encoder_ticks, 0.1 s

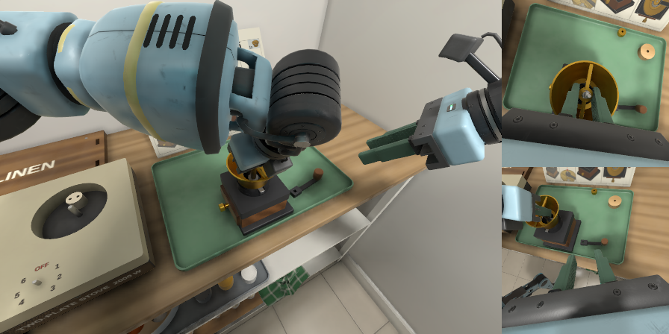R joints 108 70 -55 131 -85 71 13, 452 -214 197, 43 50 -76, 76 -65 0, 32. L joints 138 4 -96 101 -98 97 120, 484 -17 139, 46 21 -86, 42 -91 0, 21. Torso joints 377. Base. Head -2 46. Camera 205 -3 420, 69 -2 -72, -4 -100 0
3278,2846,1423,3543,1078,2854,2194,32,3621,2094,952,3200,928,3154,3415,21,377,0,0,2048,2025,2573

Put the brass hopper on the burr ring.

3278,2846,1423,3543,1079,2854,2194,32,3619,2093,951,3203,926,3153,3418,37,377,0,0,2048,2025,2571
